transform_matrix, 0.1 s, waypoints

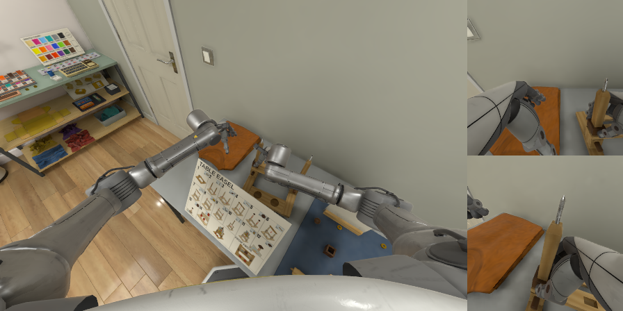R 633 -184 115, 10 43 -90, 81 -56 -18, 28, tips 15 27 134, 26 71 136, 6 72 135, -11 47 60. L 692 -56 214, -19 -37 -91, -95 30 8, 104, tips 9 10 133, 25 -112 135, 6 -113 135, -11 -113 131. Base. Camera 132 -9 825, 62 -6 -79, -11 -99 0
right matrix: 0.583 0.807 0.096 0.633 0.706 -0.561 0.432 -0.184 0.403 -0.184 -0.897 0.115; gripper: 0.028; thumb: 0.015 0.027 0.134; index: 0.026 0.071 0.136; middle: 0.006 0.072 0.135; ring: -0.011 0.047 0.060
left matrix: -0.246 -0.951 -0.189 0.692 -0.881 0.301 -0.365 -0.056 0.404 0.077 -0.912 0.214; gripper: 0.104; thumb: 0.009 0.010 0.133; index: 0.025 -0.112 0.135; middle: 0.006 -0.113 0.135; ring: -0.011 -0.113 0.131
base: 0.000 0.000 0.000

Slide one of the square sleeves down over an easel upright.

right matrix: 0.583 0.807 0.098 0.633 0.705 -0.562 0.432 -0.183 0.404 -0.183 -0.896 0.107; gripper: 0.014; thumb: 0.017 0.054 0.125; index: 0.024 0.055 0.131; middle: 0.006 0.058 0.130
left matrix: -0.248 -0.950 -0.192 0.692 -0.880 0.303 -0.365 -0.057 0.405 0.079 -0.911 0.214
